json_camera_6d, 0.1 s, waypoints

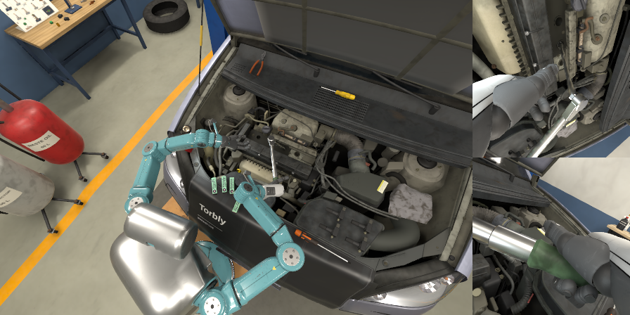R 197 150 1035, 35 16 93, 94 -7 -34, 0, tips 66 95 79, 21 32 70, 5 33 60. L 61 -84 1062, 94 -11 -32, -34 -38 -86, 0, tips 64 -96 80, 23 -80 105, 5 -84 111. Base. Camera 2006, -7 -48 -88
{"right": {"position": [0.197, 0.150, 1.035], "rotation": [-0.008, -0.985, 0.171, 0.938, -0.066, -0.339], "gripper": 0.000, "thumb": [0.066, 0.095, 0.079], "index": [0.021, 0.032, 0.070], "middle": [0.005, 0.033, 0.060]}, "left": {"position": [0.061, -0.084, 1.062], "rotation": [0.027, -0.917, 0.398, -0.341, -0.383, -0.859], "gripper": 0.000, "thumb": [0.064, -0.096, 0.080], "index": [0.023, -0.080, 0.105], "middle": [0.005, -0.084, 0.111]}, "base": [0.000, 0.000, 0.000]}

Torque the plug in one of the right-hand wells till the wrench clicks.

{"right": {"position": [0.152, 0.146, 1.028], "rotation": [0.149, -0.980, 0.133, 0.910, 0.083, -0.407], "gripper": 0.000, "thumb": [0.065, 0.095, 0.080], "index": [0.022, 0.035, 0.063], "middle": [0.005, 0.039, 0.055]}, "left": {"position": [0.061, -0.084, 1.061], "rotation": [0.014, -0.917, 0.397, -0.342, -0.378, -0.860], "gripper": 0.000, "thumb": [0.064, -0.095, 0.080], "index": [0.023, -0.081, 0.105], "middle": [0.005, -0.084, 0.111]}, "base": [0.000, 0.000, 0.000]}
